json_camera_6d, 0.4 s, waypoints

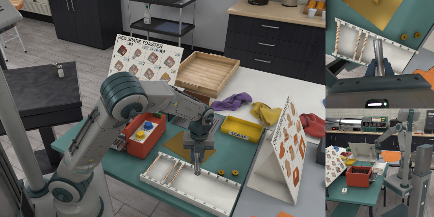R 133 199 1054, 0 81 58, 100 3 -4, 23. Base. Camera 913, 0 -82 -58
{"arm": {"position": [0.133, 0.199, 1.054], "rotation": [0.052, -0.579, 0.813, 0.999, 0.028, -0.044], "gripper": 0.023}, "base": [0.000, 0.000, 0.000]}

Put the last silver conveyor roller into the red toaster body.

{"arm": {"position": [0.057, 0.139, 1.086], "rotation": [-0.210, -0.567, 0.796, 0.978, -0.117, 0.174], "gripper": 0.015}, "base": [0.000, 0.000, 0.000]}
